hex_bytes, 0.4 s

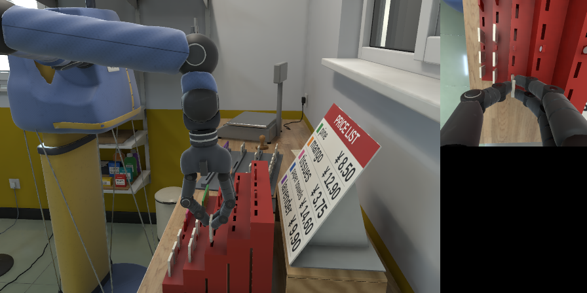R -23 404 744, 7 100 0, 99 -7 -7, 0, tips 0 -12 176, 15 10 178, -15 10 178. Base. Camera 586, 0 30 95, 100 1 0

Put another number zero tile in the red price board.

8097FE879800800800FFF800800800800800800800800800800800800
